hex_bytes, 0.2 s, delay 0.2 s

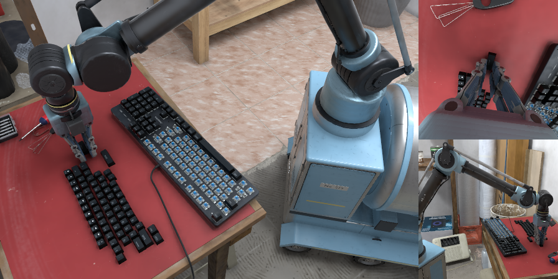R -302 739 539, 0 100 0, 83 0 56, 15. Camera 763, 1 79 61, 100 -1 0

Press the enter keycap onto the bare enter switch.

800800800800800800ECC
